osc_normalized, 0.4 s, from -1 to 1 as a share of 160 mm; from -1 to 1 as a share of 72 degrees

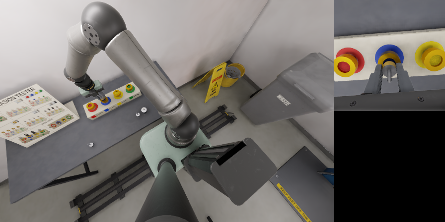R 506 294 117, 0 0 -100, 0 -100 0, 24. Base. Camera -20 120 755, 31 -20 -93, -53 -85 0

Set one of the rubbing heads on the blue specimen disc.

[0.005, 0.001, -0.040, 0.000, 0.000, -0.007, 0.67, 0.000, 0.000, 0.000]
